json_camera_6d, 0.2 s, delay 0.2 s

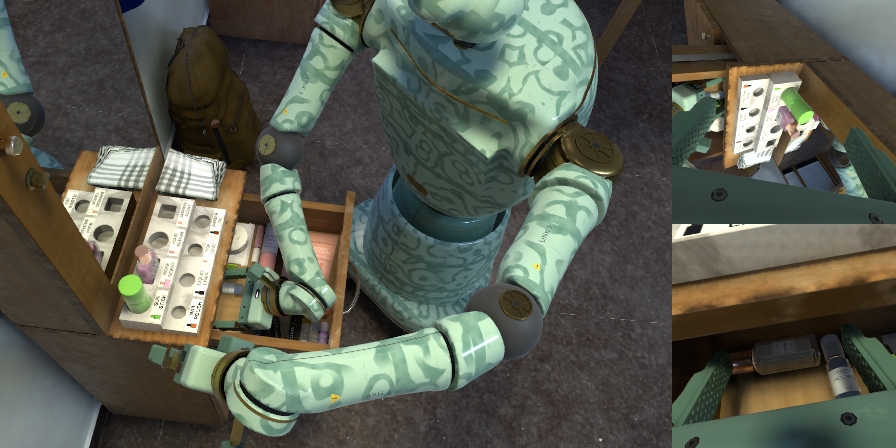R -235 150 1141, -91 8 40, 12 -89 45, 92. L -186 190 776, -56 7 82, -78 -36 -50, 110. Base. Camera 1133, 8 -51 -85
{"right": {"position": [-0.235, 0.150, 1.141], "rotation": [-0.389, -0.453, -0.802, 0.117, -0.888, 0.445], "gripper": 0.092}, "left": {"position": [-0.186, 0.190, 0.776], "rotation": [-0.262, 0.929, -0.263, -0.783, -0.363, -0.504], "gripper": 0.110}, "base": [0.000, 0.000, 0.000]}

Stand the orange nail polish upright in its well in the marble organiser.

{"right": {"position": [-0.243, 0.151, 1.145], "rotation": [-0.392, -0.452, -0.801, 0.112, -0.888, 0.446], "gripper": 0.092}, "left": {"position": [-0.186, 0.190, 0.776], "rotation": [-0.262, 0.929, -0.262, -0.783, -0.364, -0.504], "gripper": 0.110}, "base": [0.000, 0.000, 0.000]}
